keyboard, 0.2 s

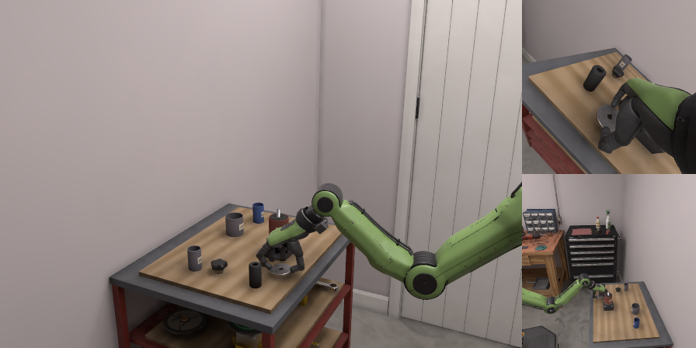R 43 625 1137, -2 100 0, -97 -2 22, 29, tips 16 17 110, 16 77 111, 6 45 63, -10 43 56. Base. Camera 647, 0 31 95, 100 1 0

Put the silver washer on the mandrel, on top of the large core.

> r26 w4 x15
